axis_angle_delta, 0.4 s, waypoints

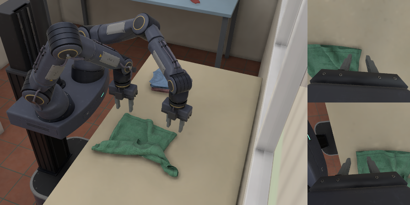R 336 -32 61, 2 0 -100, 100 -1 2, 50. L 573 -65 60, -3 1 -100, 99 -17 -3, 43. Base. Camera 802 -975 996, -25 71 -65, 94 35 2

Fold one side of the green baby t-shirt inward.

right position: -0.1 0.1 -4.9; rotation: -0.04 -1.00 -0.02 2.6; gripper: 4.4
left position: 0.0 0.0 -4.9; rotation: 0.05 0.47 -0.88 5.0
base: 0.0 0.0 0.0
